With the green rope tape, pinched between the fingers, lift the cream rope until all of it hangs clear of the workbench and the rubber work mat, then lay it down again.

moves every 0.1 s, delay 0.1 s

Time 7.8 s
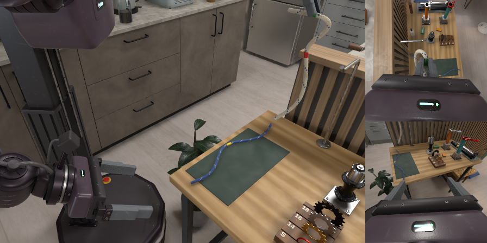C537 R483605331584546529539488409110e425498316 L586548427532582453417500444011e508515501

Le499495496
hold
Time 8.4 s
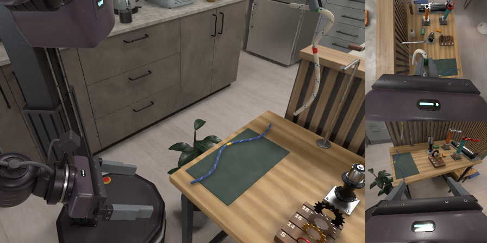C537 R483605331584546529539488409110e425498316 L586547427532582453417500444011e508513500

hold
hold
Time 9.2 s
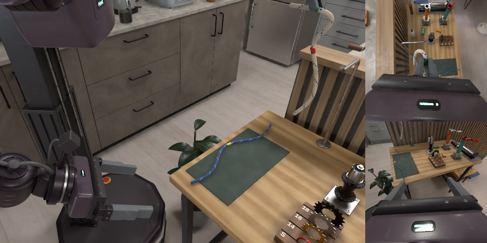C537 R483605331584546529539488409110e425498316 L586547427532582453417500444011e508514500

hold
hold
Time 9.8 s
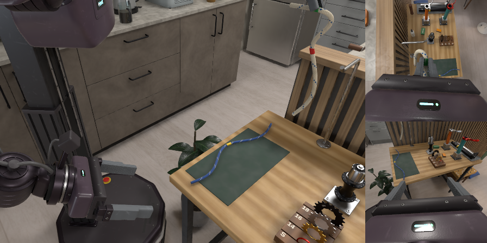C537 R483605331584546529539488409110e425498316 L586547427532582453417500444011e508514500

hold
hold
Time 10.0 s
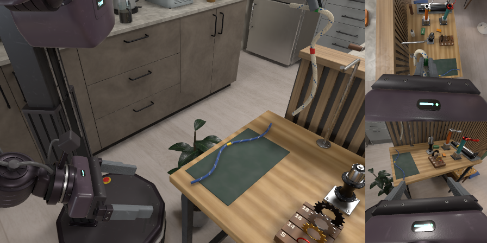C537 R483605331584546529539488409110e425498316 L586547427532582453417500444011e508514500

hold
hold
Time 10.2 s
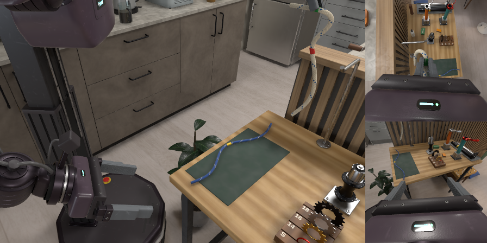C537 R483605331584546529539488409110e425498316 L586547427532582453417500444011e508514500

hold
L497508501499501500500
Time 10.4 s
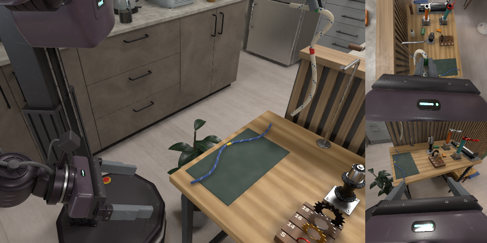C537 R483605331584546529539488409110e425498316 L586547427532582453417500444011e508514500

L497520500500502500500
L495532499500503500500
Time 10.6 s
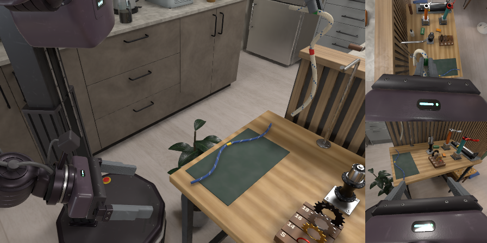C537 R483605331584546529539488409110e425498316 L586551426531582452416500445011e508516502

L492539496500504500500
L487544493500506500500
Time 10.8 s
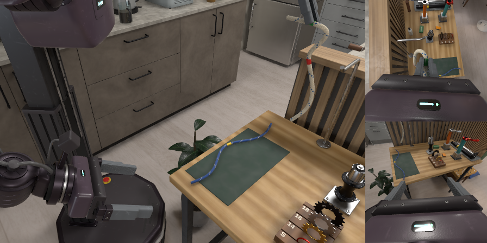C537 R483605331584546529539488409110e425498316 L584563425529582451414500449011e509522504

L483545489500507500500
L481545487500507500500
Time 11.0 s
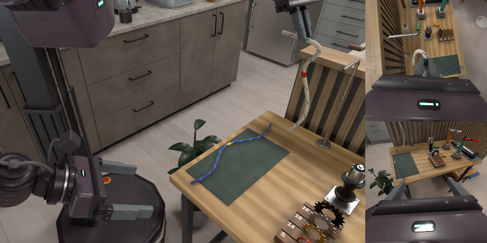C537 R483605331584546529539488409110e425498316 L580573422526583450411500453011e508528505

L479544486501508500500
L477543484501508500500
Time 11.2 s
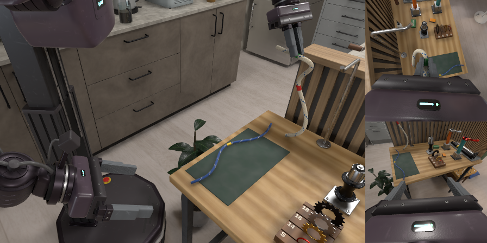C537 R483605331584546529539488409110e425498316 L577581419524583449409500458011e508534505

L476542483500508500500
L475542483500509500500
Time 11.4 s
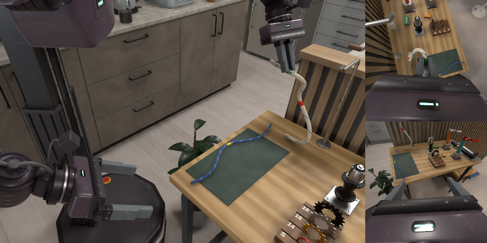C537 R483605331584546529539488409110e425498316 L572590415520583448407500463011e507539505

L475541483501509500500
L474540482501508500500
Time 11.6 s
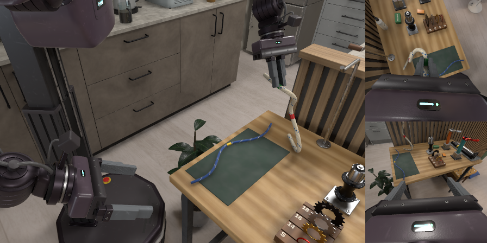C537 R483605331584546529539488409110e425498316 L567600411517584448405500470011e506543503

L474539481500508500500
L473539481500508500500
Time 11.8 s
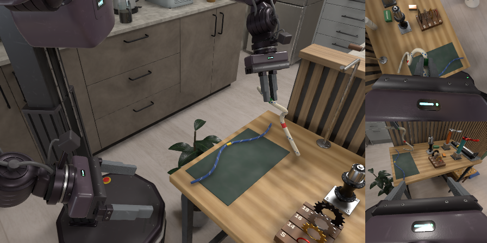C537 R483605331584546529539488409110e425498316 L561609406513584447403500476011e505548501

L473539481501508500500
L473538481501507500500
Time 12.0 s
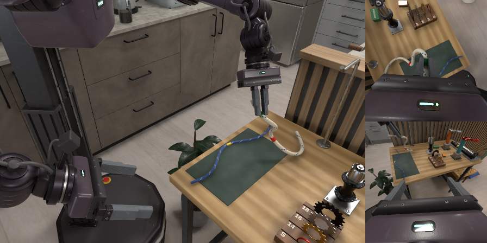C537 R483605331584546529539488409110e425498316 L555618402510584447402500482011e504551498

L474538481500507500500
L474539482500506500500e491519479
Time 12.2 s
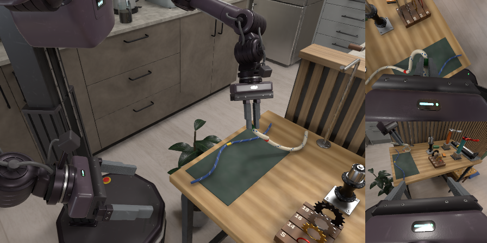C537 R483605331584546529539488409110e425498316 L548629396506584447401500489011e502555494

L475539482500505500500
L476540483500503500500
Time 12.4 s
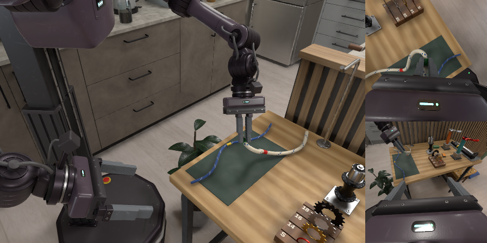C537 R483605331584546529539488409110e425498316 L544636393504585447400500492011e500559490

L479540485500502500500
L483535489
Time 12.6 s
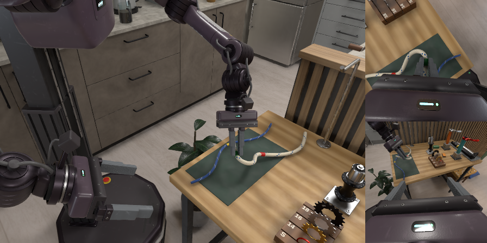C537 R483605331584546529539488409110e425498316 L539645389503585447400499494011e497562485

L488529493
L493522497
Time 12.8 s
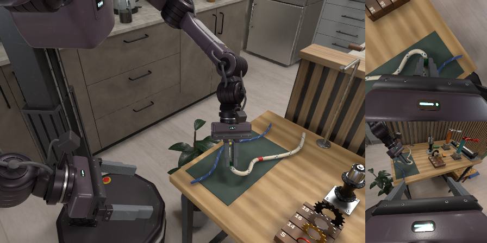C537 R483605331584546529539488409110e425498316 L537652387503585447400499494011e495565481

L497515499
L498508501
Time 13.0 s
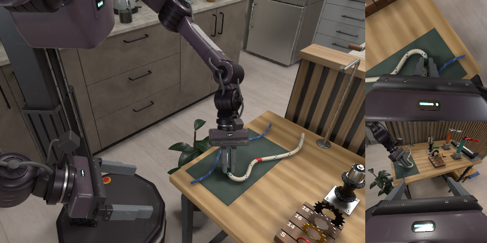C537 R483605331584546529539488409110e425498316 L536656386503585447400500494011e493566479

hold
hold
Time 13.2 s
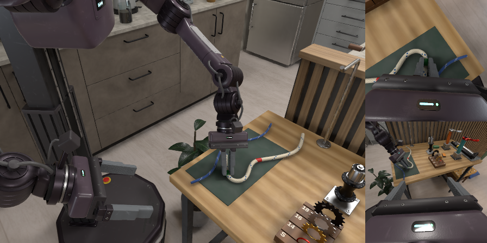C537 R483605331584546529539488409110e425498316 L536657386503585447400500494011e493566478

hold
L499499501500500500525
hold
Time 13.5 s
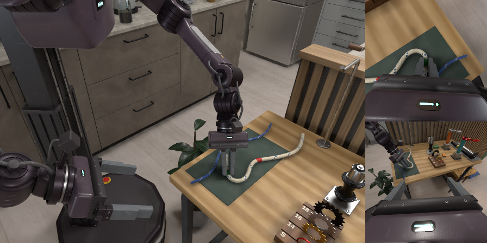C537 R483605331584546529539488409110e425498316 L536657386503585447400500494011e493566478

hold
L498498501
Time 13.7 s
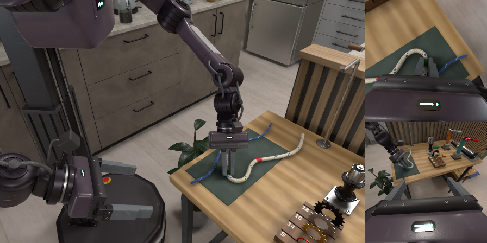C537 R483605331584546529539488409110e425498316 L536657386503585447400500494012e493566478

hold
hold
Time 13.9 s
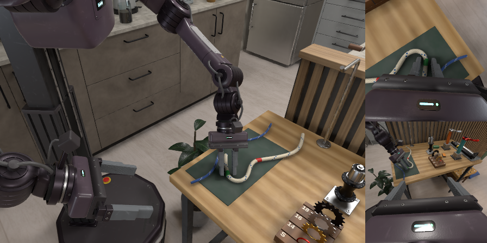C537 R483605331584546529539488409110e425498316 L536657386503585447400500494036e493566478

L499499502
hold
L499494503
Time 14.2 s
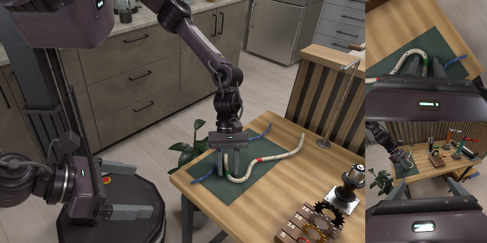C537 R483605331584546529539488409110e425498316 L536657387503585447400500494036e493566478

L498485507
L498476512
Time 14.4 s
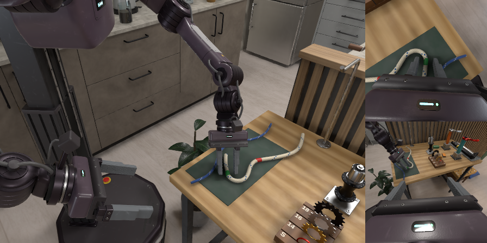C537 R483605331584546529539488409110e425498316 L536654388503585447400500494036e494566482

L498468515
L498464515500500500540
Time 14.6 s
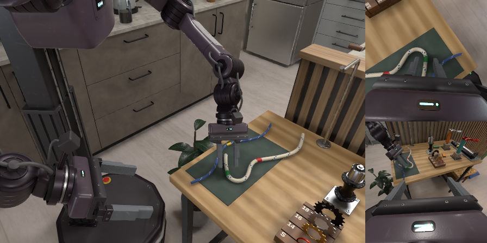C537 R483605331584546529539488409110e425498316 L536645392503585447400500493036e496564489

L498462514500500500540
L498466512500500500540e506493518
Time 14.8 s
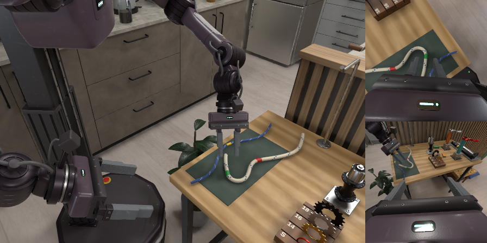C537 R483604331584546529539488409110e425498316 L536639394504585447400500493040e498562495

L499472510500500500540e504495512
L498482507500500500540
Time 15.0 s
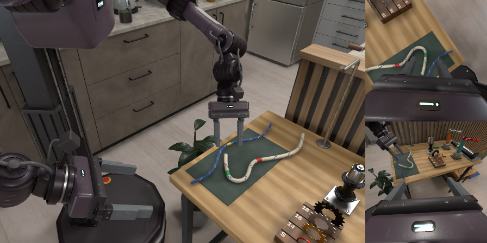C537 R483605331584546529539488409110e425498316 L536631396504585447400500493076e499561499

L498492503500500500540
L499498501500500500527
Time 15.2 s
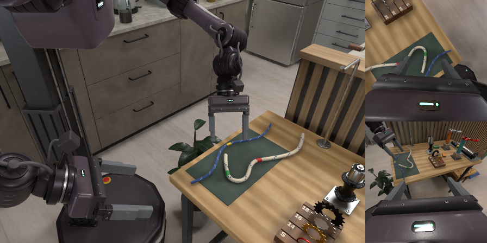C537 R483605331584546529539488409110e425498316 L535631397504585447400500493098e500561500

hold
hold
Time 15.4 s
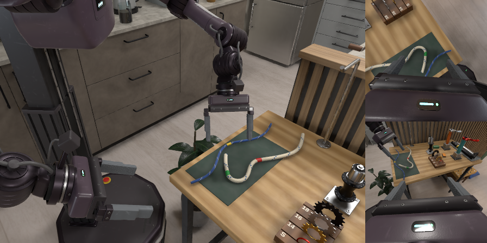C537 R483605331584546529539488409110e425498316 L536631396504585447400500493110e500561500

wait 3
L499500501
hold
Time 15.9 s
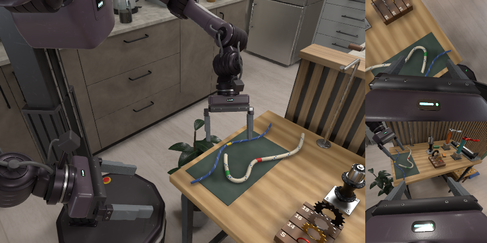C537 R483605331584546529539488409110e425498316 L536631396504585447400500493110e500561500

hold
hold
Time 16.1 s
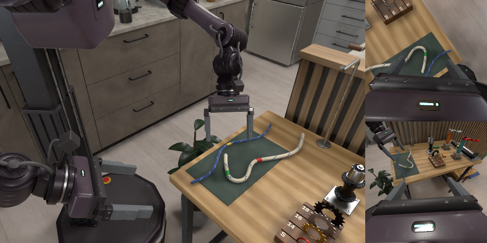C537 R483605331584546529539488409110e425498316 L536631396504585447400500493110e499561500

hold
hold
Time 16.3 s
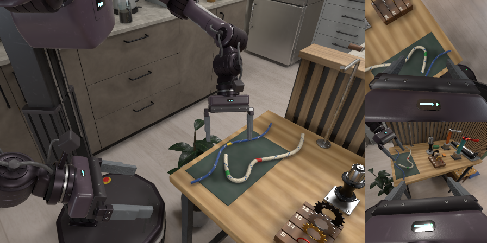C537 R483605331584546529539488409110e425498316 L536631396504585447400500493110e499561500

hold
hold
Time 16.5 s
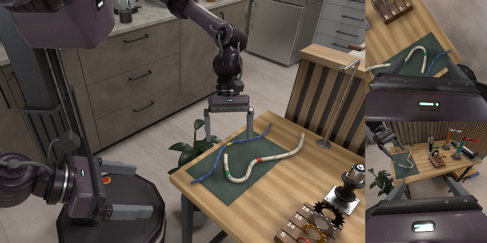C537 R483605331584546529539488409110e425498316 L536631396504585447400500493110e499561500

hold
hold
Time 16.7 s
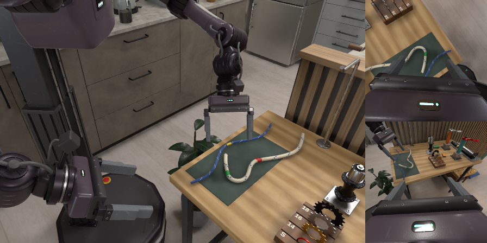C537 R483605331584546529539488409110e425498316 L536631396504585447400500493110e499561500

done
